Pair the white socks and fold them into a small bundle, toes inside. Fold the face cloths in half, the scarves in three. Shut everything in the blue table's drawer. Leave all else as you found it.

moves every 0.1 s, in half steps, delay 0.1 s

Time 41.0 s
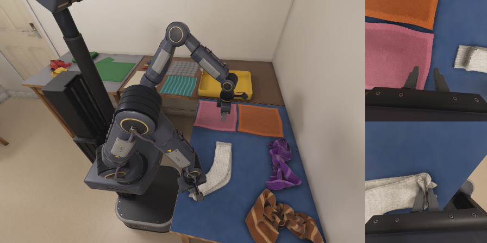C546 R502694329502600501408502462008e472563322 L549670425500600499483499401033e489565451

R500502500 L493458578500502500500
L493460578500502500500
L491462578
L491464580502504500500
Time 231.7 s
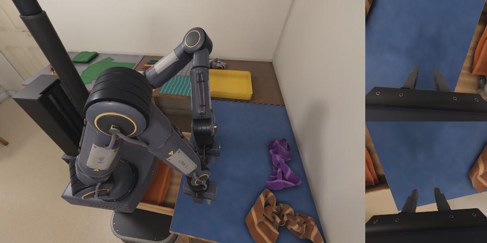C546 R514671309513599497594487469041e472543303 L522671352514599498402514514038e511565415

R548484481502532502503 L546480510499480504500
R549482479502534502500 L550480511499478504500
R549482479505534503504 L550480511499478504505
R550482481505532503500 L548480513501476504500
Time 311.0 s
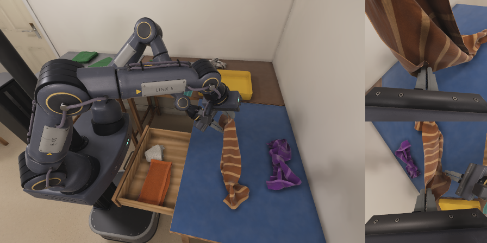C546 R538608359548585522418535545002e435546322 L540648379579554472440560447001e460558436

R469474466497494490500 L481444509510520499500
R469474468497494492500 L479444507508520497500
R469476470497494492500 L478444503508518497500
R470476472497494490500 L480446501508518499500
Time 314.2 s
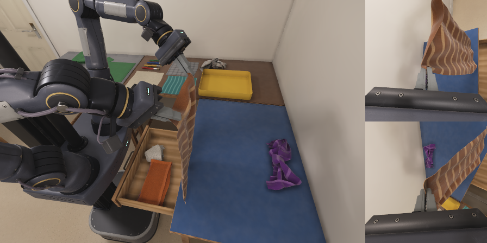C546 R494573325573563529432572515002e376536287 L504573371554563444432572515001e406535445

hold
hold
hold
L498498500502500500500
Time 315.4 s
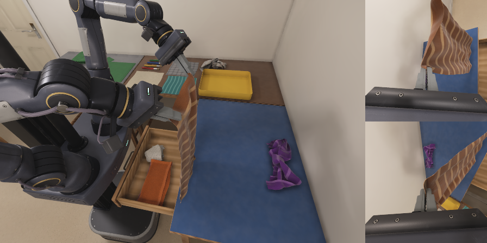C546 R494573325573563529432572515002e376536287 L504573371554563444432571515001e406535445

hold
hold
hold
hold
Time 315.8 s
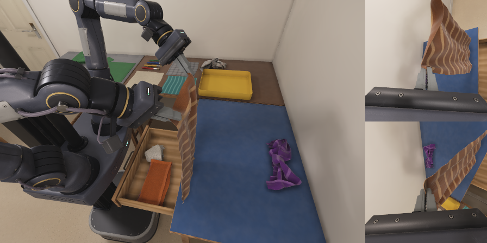C546 R494573325573563529432572515002e376536287 L504573371554563444432571515001e406535445

hold
hold
hold
hold
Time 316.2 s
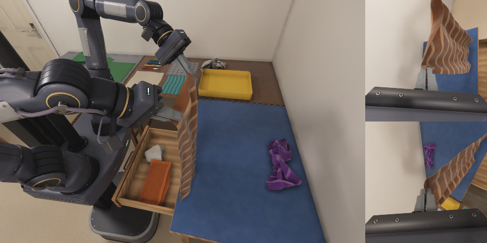C546 R494573325573563529432572515002e376536287 L504573371554563444432571515001e406535445

hold
hold
hold
hold
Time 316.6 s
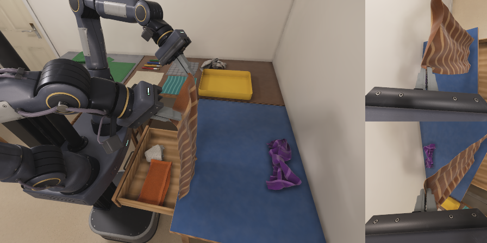C546 R494573325573563529432572515002e376536287 L504573371554563444432571515001e406535445

hold
hold
hold
hold
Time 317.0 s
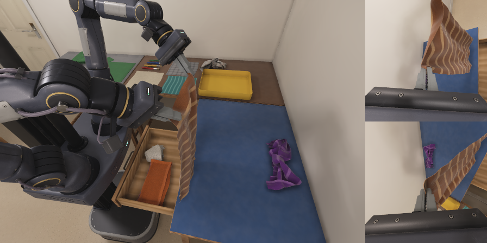C546 R494573325573563529432572515002e376536287 L504573371554563444432571515001e406535445

hold
hold
hold
hold
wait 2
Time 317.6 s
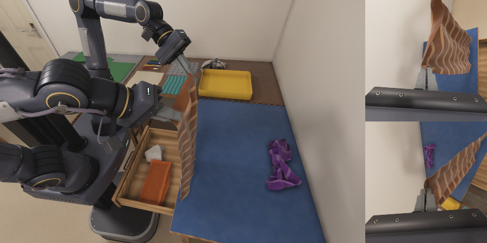C546 R494573325573563529432572515002e376536287 L504573371554563444432571515001e406535445

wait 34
R498498500500498500500 L498498502498502500500
R498498500502496500500
R498500498504496501500 L499498504496502503500
R496500499506494501500 L497496505497504505500
R496500499508492503500 L499496506495506505500
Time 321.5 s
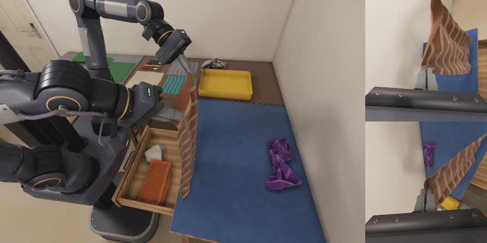C546 R494573325571562532431571515002e376536287 L504573371552563442431571515001e406535445

R498500498510490503500 L499496508495506507500
R498500500510490503500 L499496508495506507500
R498500498510490503500 L499496508495506507500
R496500499510490503500 L499496508495506507500
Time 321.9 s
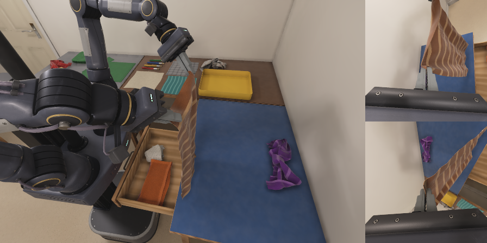C546 R494573325567561541429568515002e377536287 L504572373547563438428568516001e407535445

R496500499510492503500 L499496508495506505500
R496500499508492503500 L497494507495506505500
R498498498508492503500 L497496507495506505500
R498498500506494501500
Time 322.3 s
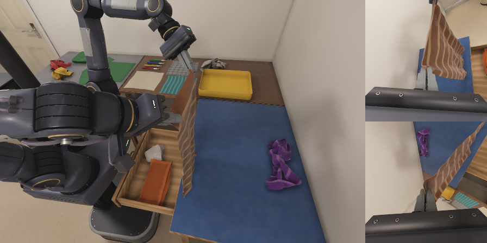C546 R494574324563560549426566516002e379536288 L505571374541562434426566516001e409535444

R498498500504496501500 L499498504496502503500
hold
hold
hold
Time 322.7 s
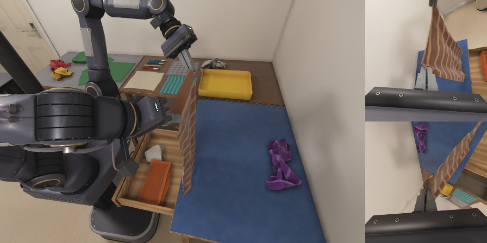C546 R494573324562559553425564516002e379535288 L505571375539562432425565516001e409535444

hold
hold
hold
hold
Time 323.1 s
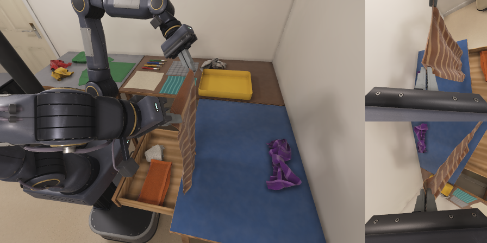C546 R494574324562559553425564516002e379535288 L505571375539562432426565516001e409535444

hold
hold
hold
hold
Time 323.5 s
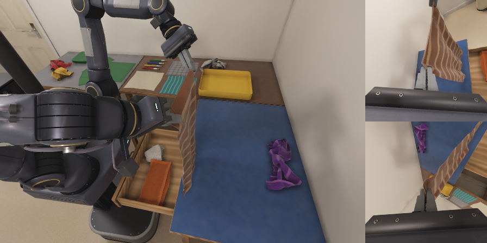C546 R494574324562559553425564516002e379535288 L505571375539562432426565516001e409535444

hold
L498498500
R502500500500500498500 L502498500
R510500497 L508500497
R518500495500500498500 L516500496500500498500
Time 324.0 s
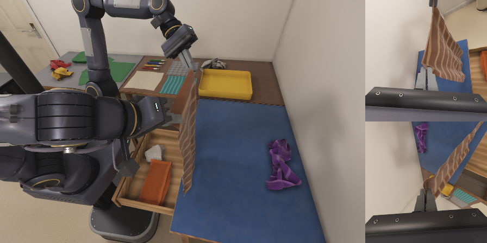C546 R495574324562558552426565516002e380535289 L506571374539562432426565516001e410535444

R523498495499500496500 L521500495499500496500
R529498494 L529500494499500496500
R535500493499500494500 L535500493499500494500
R543500492499500494500 L541502490499500494500
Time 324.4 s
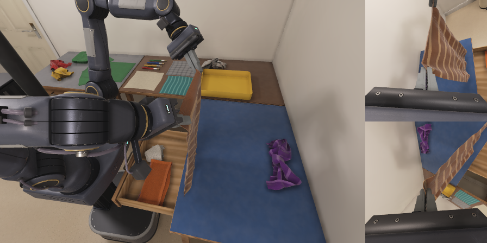C546 R501574322563557552427567515002e386534291 L512572373541560432427567516001e415535442

R549500491499502492500 L545502489499500494500e537502476
R553500490499502492500 L549502487499500492500
R551500489499500492500 L549500487499500492500
R551500489499500492500 L549500489499500492500
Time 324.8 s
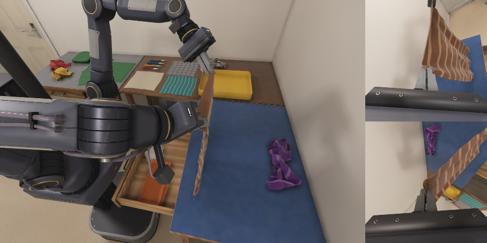C546 R513574320566554552431570515002e396534294 L523572370544558431431570515001e423536438

R551500489497500492500 L549502489499500494500
R551500491497500494500 L549502489497500494500
R551500489499500494500 L549502489497500492500
R551500489499500492500 L549502491499500492500
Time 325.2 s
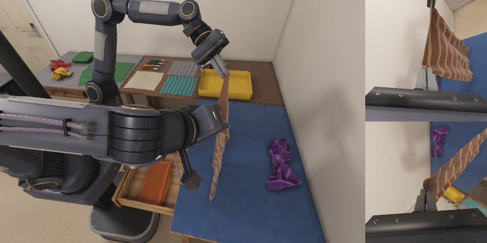C546 R524575318568552551434573514002e406535296 L533573368546555430434574515001e432538434

R553500488499500492500 L551500489499500492500
R551500489499502492500 L549500487499500492500
R553500488499502492500 L551500489499498492500
R553498488499500492500 L551500491497498492500
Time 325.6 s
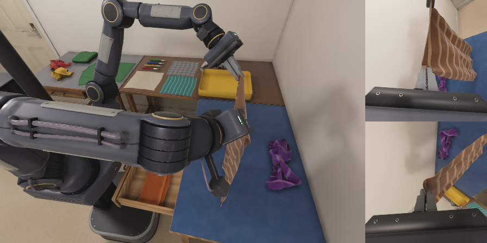C546 R536575315571549550438577514002e416538297 L545574365549552430438577514001e441542430

R551498489499500492500 L551500489497500492500
R549500489499500492500 L551500489499500492500
R551500489499500492500 L551500489499500492500
R551500489499500490500 L551500489497500492500
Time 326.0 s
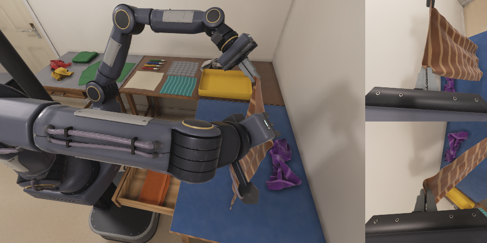C546 R547575313574546550442580513002e426543298 L556574363551549430442580513001e450547427

R551502489499500490500 L551504489497500492500
R545512489497500490500 L545512489499500490500
R535522493497500492500 L535522493499500492500
R512532496500502498500 L512532498
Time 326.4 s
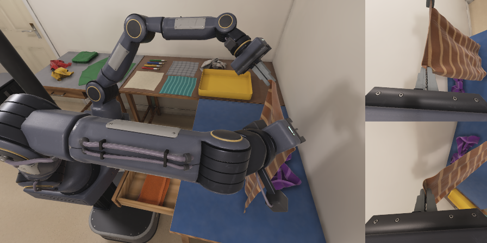C546 R557578310576542549447584511002e435549297 L566577361554545429446583512001e459554424

R488538504 L486538504500500502500
R465536507501500504500 L465534509501498504500
R453530509501500506500 L453528511501498506500e472476514
R451526511501500506500 L451526511501500506500
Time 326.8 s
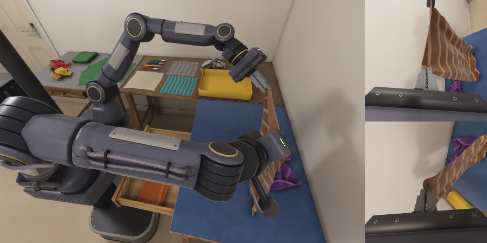C546 R552586311575543549445582512002e431547295 L561584362553547429444582512001e455551427

R451528511501500506500e472482502 L451528509
R451530511501500506500 L453530511501500504500
R451528511 L453528511501500506500
R453526511501500504500 L451526511503502506500
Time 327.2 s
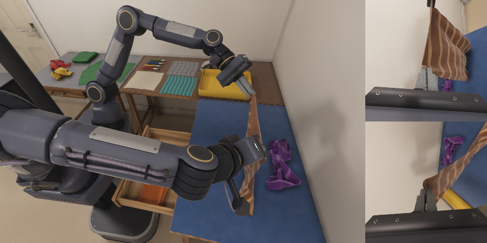C546 R542592314574546549442580513002e424543295 L552591364551549429441580512001e449547432

R451528509501500504500 L451528511
R451528511501498504500 L451526511501500504500
R451528511501498504500 L451526511501500504500
R453526509501500504500 L451528511501500504500
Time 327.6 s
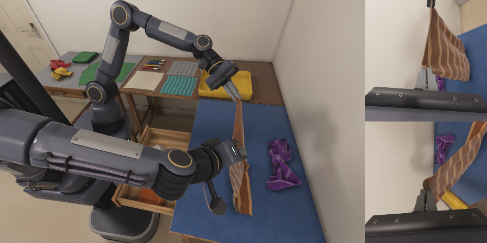C546 R533598316572547550440579513002e417540293 L542597366550551430439578513001e443544436

R451528511501500504500 L451528511501500504500
R451528511 L453526509
R451528511501500504500 L453528511502500502500
R453528509 L453528511501500504500
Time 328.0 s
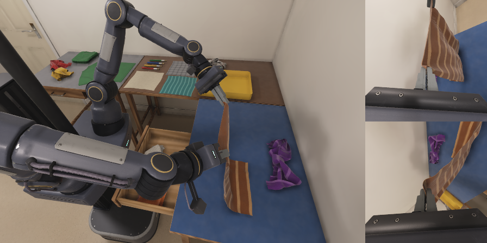C546 R523604318571549550438577513002e411539291 L532603368549552430438577514001e438542440

R451528511501500504500 L451526511
R451526511 L451526509501500504500
R451526511501500504500 L451526511
R451528509 L451528511503502504500
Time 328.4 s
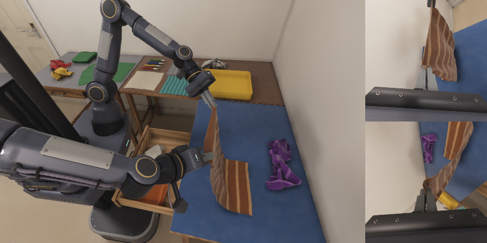C546 R513610320570550550436576514002e406537290 L522609370548554430436575514001e433541444

R451528511501498504500 L451526511
R451526511 L451526509501500504500
R451526511503500504500 L451526511
R451526509 L451526511501500504500
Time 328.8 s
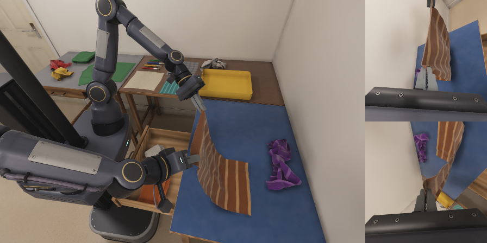C546 R503616322569551551434574514002e401537289 L513614373546555431434574514001e428540446

R453526511501500504500 L451524511
R455524511 L455522509
R461520508 L461520508500500502500
R467516507500500502500 L467516507
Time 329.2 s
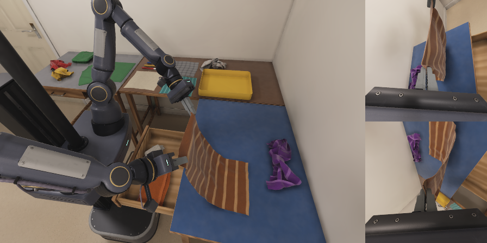C546 R494621324568552551433573515002e398536288 L504619375546556431433573515001e424539448

R473512506 L473514506501502504500e491494495
R479508505500500502500 L479510505
R484506502 L484506502
R492504501
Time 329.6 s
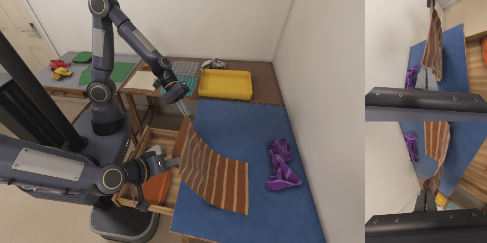C546 R490623325568553551432572515002e396536288 L499622376544557431432572515001e422539448

hold
hold
hold
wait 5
R492500501 L492502501
